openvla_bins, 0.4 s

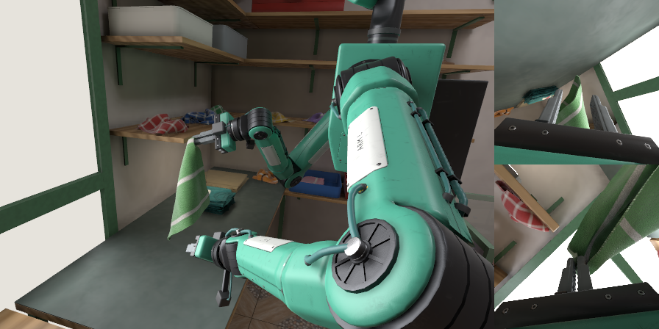R -155 -76 851, -92 19 34, 8 94 -32, 5. L -121 226 706, -57 23 79, -79 -43 -44, 46. Base. Camera 1387, 5 -96 -28

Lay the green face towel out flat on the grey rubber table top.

127 128 127 179 118 107 10 128 128 128 128 128 128 107 128 128 128
